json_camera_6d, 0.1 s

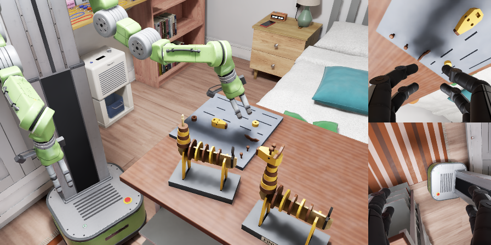R -422 155 1054, -12 66 74, -62 -63 47, 126, tips 18 -74 147, 18 74 147, -18 74 147, -18 -74 147. L 212 -48 1182, 41 68 60, -13 -61 78, 39, tips 18 28 147, 18 -27 147, -18 -27 147, -18 27 147. Base. Camera 855, -3 -79 -62
{"right": {"position": [-0.422, 0.155, 1.054], "rotation": [-0.779, 0.405, -0.479, -0.616, -0.634, 0.467], "gripper": 0.126, "thumb": [0.018, -0.074, 0.147], "index": [0.018, 0.074, 0.147], "middle": [-0.018, 0.074, 0.147], "ring": [-0.018, -0.074, 0.147]}, "left": {"position": [0.212, -0.048, 1.182], "rotation": [-0.900, 0.404, 0.162, -0.133, -0.610, 0.781], "gripper": 0.039, "thumb": [0.018, 0.028, 0.147], "index": [0.018, -0.027, 0.147], "middle": [-0.018, -0.027, 0.147], "ring": [-0.018, 0.027, 0.147]}, "base": [0.000, 0.000, 0.000]}

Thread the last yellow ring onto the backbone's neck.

{"right": {"position": [-0.422, 0.155, 1.054], "rotation": [-0.779, 0.404, -0.480, -0.616, -0.635, 0.466], "gripper": 0.126, "thumb": [0.018, -0.074, 0.147], "index": [0.018, 0.074, 0.147], "middle": [-0.018, 0.074, 0.147], "ring": [-0.018, -0.073, 0.147]}, "left": {"position": [0.249, -0.047, 1.222], "rotation": [-0.903, 0.358, 0.239, -0.038, -0.618, 0.786], "gripper": 0.039, "thumb": [0.018, 0.028, 0.147], "index": [0.018, -0.027, 0.147], "middle": [-0.018, -0.027, 0.147], "ring": [-0.018, 0.027, 0.147]}, "base": [0.000, 0.000, 0.000]}
